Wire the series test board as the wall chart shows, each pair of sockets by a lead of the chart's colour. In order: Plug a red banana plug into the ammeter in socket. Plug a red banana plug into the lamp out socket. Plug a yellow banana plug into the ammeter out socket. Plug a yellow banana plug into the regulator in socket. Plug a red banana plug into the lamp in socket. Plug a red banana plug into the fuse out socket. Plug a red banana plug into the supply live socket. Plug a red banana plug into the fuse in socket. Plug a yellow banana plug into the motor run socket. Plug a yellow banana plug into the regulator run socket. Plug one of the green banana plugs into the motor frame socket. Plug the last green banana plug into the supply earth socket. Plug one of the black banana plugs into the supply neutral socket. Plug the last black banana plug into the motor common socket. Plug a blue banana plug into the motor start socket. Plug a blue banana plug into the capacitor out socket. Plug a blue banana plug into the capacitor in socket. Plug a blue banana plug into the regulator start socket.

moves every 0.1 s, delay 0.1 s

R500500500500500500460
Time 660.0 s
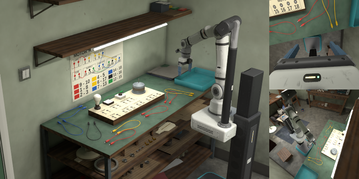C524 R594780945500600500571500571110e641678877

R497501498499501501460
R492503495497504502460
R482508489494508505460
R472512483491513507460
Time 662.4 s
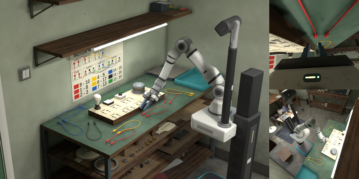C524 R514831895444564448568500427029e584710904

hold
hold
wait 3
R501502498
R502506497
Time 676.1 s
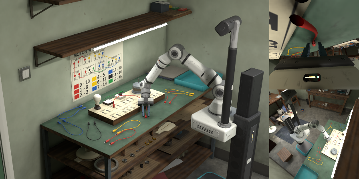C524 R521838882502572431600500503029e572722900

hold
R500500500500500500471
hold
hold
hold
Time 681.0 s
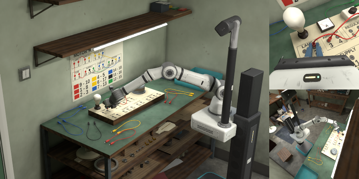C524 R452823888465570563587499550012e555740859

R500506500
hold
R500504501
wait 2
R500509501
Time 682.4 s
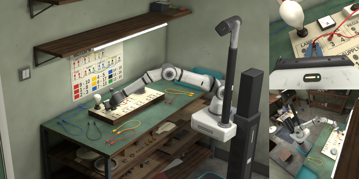C524 R452827888464568563587500550012e554743858

R501499500
R501498500
hold
hold
R501499500
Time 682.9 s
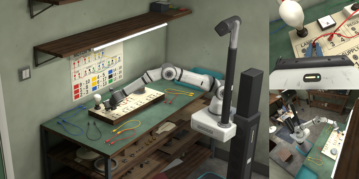C524 R452827888465570563587499550012e555742858

R501500500500500500512
hold
hold
hold
R500500500
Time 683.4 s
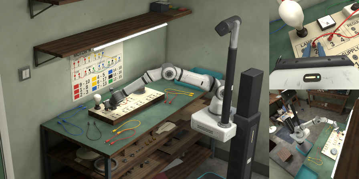C524 R452827888465570563587499550024e555742859

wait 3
R501497497
R503493494
R506486489
R509480484500500500505
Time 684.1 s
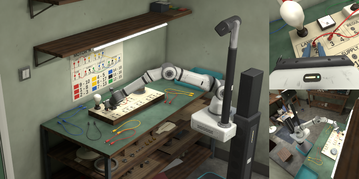C524 R452825887465570563587499550024e555741858

R511472479
R513467476
R513464475497501499500
R512465476494502500500
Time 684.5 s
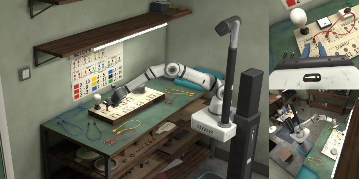C524 R457815879465569563587499550029e560732854

R510472477487504500500
R508481476481506500500
R506492476473508500500
R505502474467509500500
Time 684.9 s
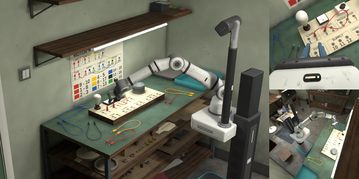C524 R461804870467577555589505546029e565722853

R504507473463511501500
R504509472462512501500
R503510471462514501500
R503510471462515502500
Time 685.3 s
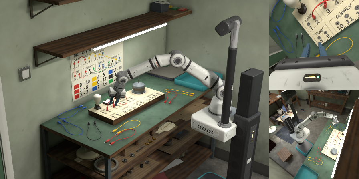C524 R464805858473595513594524523029e567719859

R503509472463516502500
R502507473465517501500
R501507474466519501500
R501507475468521500500
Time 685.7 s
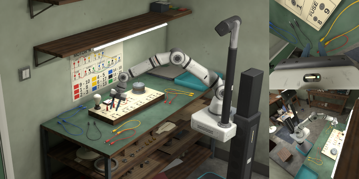C524 R465809846470591471595528487029e568717865

R502507477471522500500
R502509478474522499500
R501514481478520498500
R500519485482517498500
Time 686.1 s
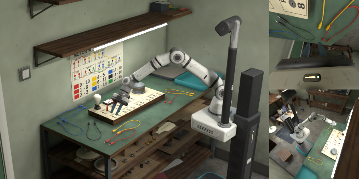C524 R466811837459576449587517454029e568717867

R500525489488513499500
R501530493493509499500
R501530496496505499500
R500527499
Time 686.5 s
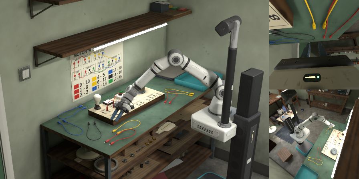C524 R466821831449565444574501433029e565721865

R500520500
R500512500
R500506500
hold
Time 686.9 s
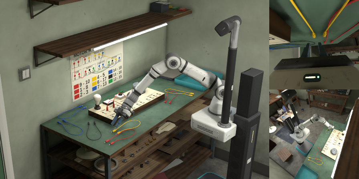C524 R466830831448564444573500432029e562726865

hold
hold
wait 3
R501503500
R501506499501499501500
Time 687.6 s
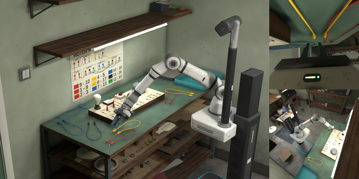C524 R466831831448564444573500432029e562727865

R500510498
R500512498500498500500
R500514499
R500513500
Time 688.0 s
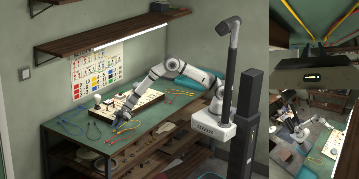C524 R466835830449565443575500433029e560729865

R500509500
R500506500
hold
hold
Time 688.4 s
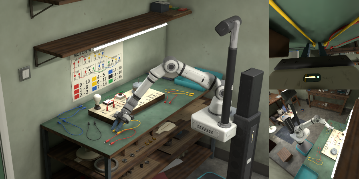C524 R466839830449564443575500433029e559732865

R501499500500500500471
hold
R500500500
hold
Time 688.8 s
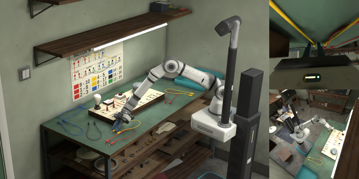C524 R466839830449564443575500433016e559732865

hold
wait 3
R500495500
R500490500
R500481500501500501500
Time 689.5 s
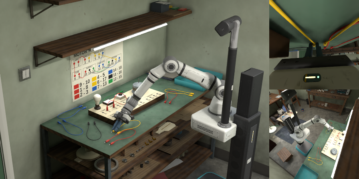C524 R466838830449564443575500433012e559732865

R501473502502499502500
R501465508505495505500
R501461517510491508500
R500461528517485514500
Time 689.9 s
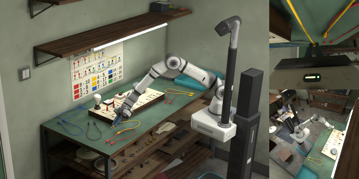C524 R466828831448565444576505435012e563725865

R500462536524480519500
R500465544531475523500
R500467550535472525500
R500469554538470525500
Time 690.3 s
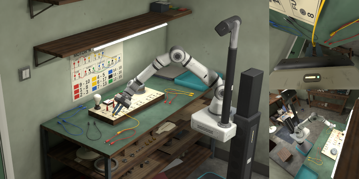C524 R466813845445567450584542465012e570714871

R500469555539470524500
R501468555540469523500
R501469554541469521500
R502474555542469518500
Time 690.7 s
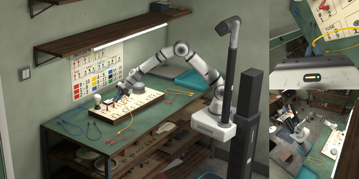C524 R465800868439570463563571531012e578707878

R503481555543469516500
R506491556542469512500
R508500554540470509500
R509513548535474506500
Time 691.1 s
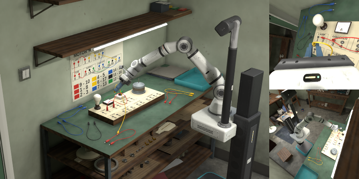C524 R466792891435572477520545587012e583703884

R509523539529478503500
R507531528520484501500
R505535519513489500500
R503538510507495500500
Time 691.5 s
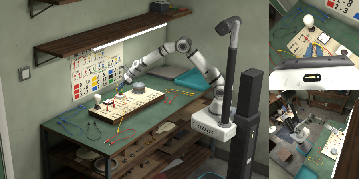C524 R469798906436576486489509599012e582706890

R501538503
R501533500501500500500
R501527500
R500518500
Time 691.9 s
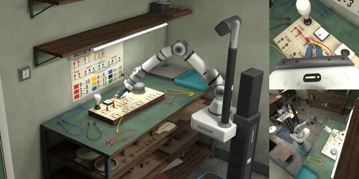C524 R470815910437577488482500598012e576712892

R500512499
R500506499
hold
hold
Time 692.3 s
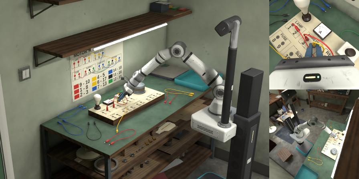C524 R470821910437577488482500598012e574715893

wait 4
R499501499
R499503497
R499505497
R500505499
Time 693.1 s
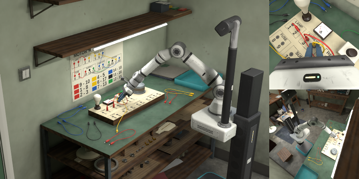C524 R470822909437577488482500598012e574716893

R500505500
R500506500
R500506500
R500506500
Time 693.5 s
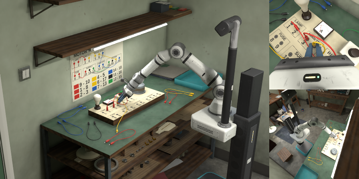C524 R470824909437576488482500598012e573717893

R500505500
hold
hold
R500508500
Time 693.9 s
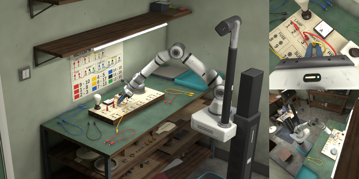C524 R470824909436576488482500598012e572717893

R500513500
R500514500
R500514500
hold
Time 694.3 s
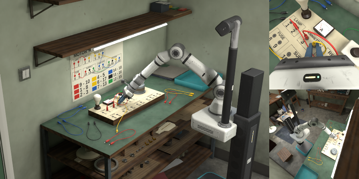C524 R470827909436576488482500598012e572719894

hold
R500505500
R500502500
R500499500
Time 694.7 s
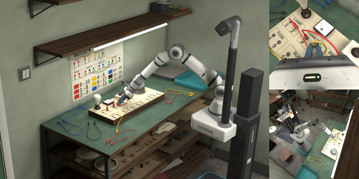C524 R470827909436576488482500598012e571719894

R500498500
hold
hold
hold
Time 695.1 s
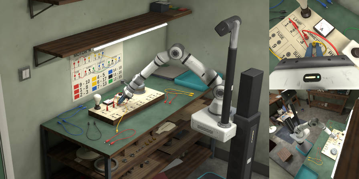C524 R470827909437577488482500598012e572719893

R500499500501500500512
hold
hold
hold
hold
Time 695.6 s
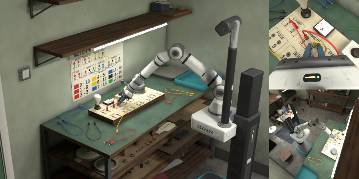C524 R470827909437577489482499598020e572719893

hold
R503497501
R507493501
R512485502
R516479502499500500505
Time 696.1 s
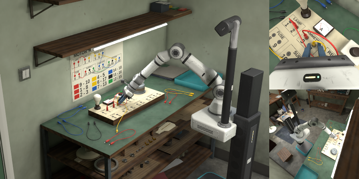C524 R471825909437577489482499598024e573717893

R520471503
R524465503
R523462500497502499500
R519462494494504499500
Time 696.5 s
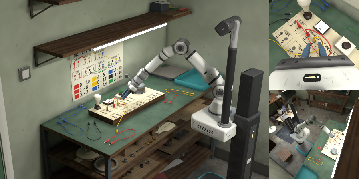C524 R479814911437576488482500598029e581708892

R511467484488507498500
R504472475483511496500
R497482465477514493500
R493489459473517491500
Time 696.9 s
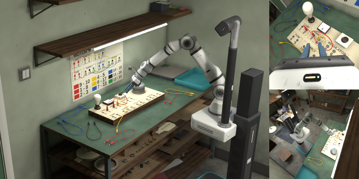C524 R484800905438576483492516598029e590699889

R491497454470519488500
R490500453470520486500
R490504452470520484500
R490506452471520482500
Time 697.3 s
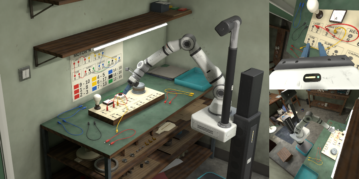C524 R481798887444577468522551583029e587700884

R490507452473519480500
R490508452474519478500
R491508453475519477500
R492509454477520476500
